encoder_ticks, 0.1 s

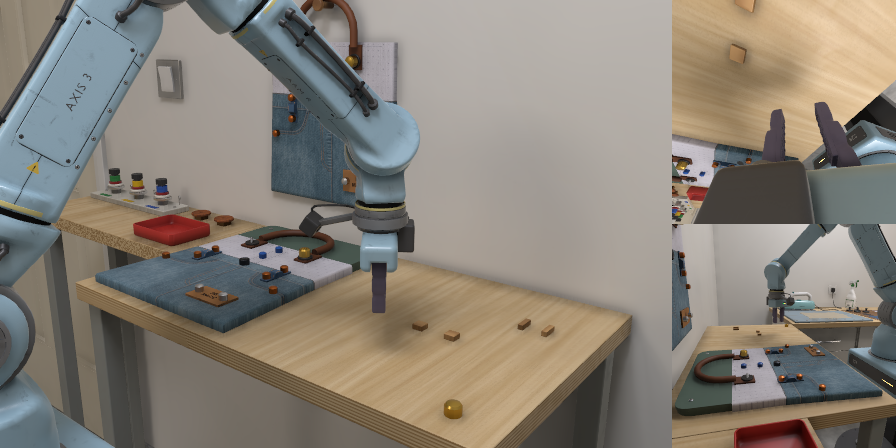R joints 14 27 -12 109 -6 52 11, 497 -179 69, 0 0 -100, -82 -58 0, 31. Torso joints 461. Camera -172 -667 393, 74 62 -27, 64 -77 -1
2202,2360,1915,3286,1984,2637,2178,31,461

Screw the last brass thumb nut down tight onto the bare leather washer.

2310,2352,1961,3300,1957,2624,1953,31,461
